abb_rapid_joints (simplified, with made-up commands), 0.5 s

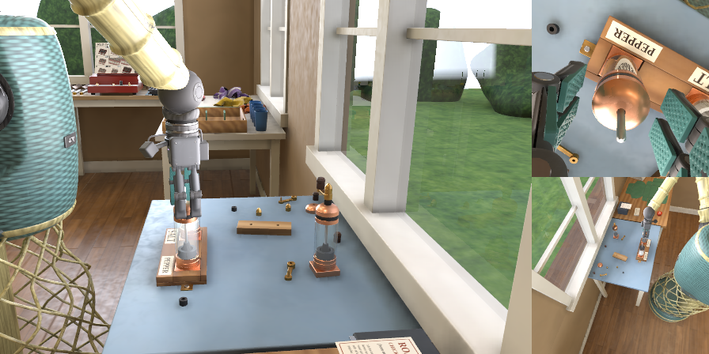R joints 145 38 30 136 -69 -51 48, 514 -193 961, 0 0 -100, -33 95 0, 70. Torso joints 613. Base. Camera 711 -1111 1310, -3 95 -30, 100 4 1
MoveAbsJ [145.0,38.3,29.6,135.7,-69.4,-50.8,48.2], v10, fine, tool0;
g_MoveTo 69.6;
Set_torso [613.3];
Set_base [0.0,0.0,0.0];

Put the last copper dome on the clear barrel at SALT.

MoveAbsJ [148.1,39.4,32.0,134.5,-64.4,-54.9,45.3], v100, fine, tool0;
